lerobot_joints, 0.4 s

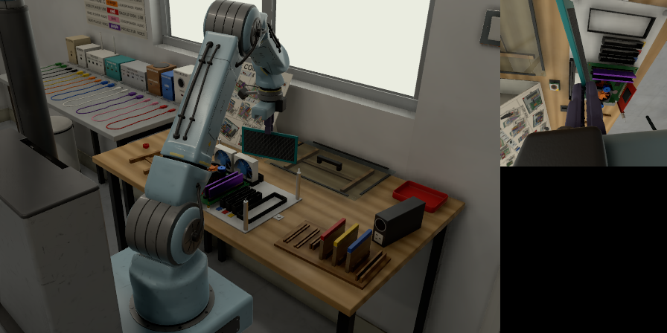R joints -17 36 9 87 -25 68 80, 579 213 210, 0 0 -100, -94 -33 0, 3. Torso joints 474. Base. Camera -359 -614 742, 64 61 -46, 69 -72 0
{"j1.pos": -16.6, "j2.pos": 35.8, "j3.pos": 9.1, "j4.pos": 86.9, "j5.pos": -25.1, "j6.pos": 67.9, "j7.pos": 79.6, "grip.pos": 5, "t1.pos": 473.8, "forward.pos": 0.0, "left.pos": 0.0, "turn_left.pos": 0.0}

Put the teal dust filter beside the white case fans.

{"j1.pos": -27.9, "j2.pos": 46.4, "j3.pos": 5.6, "j4.pos": 67.5, "j5.pos": -27.1, "j6.pos": 77.6, "j7.pos": 98.7, "grip.pos": 0, "t1.pos": 473.1, "forward.pos": -0.1, "left.pos": 0.0, "turn_left.pos": 0.0}
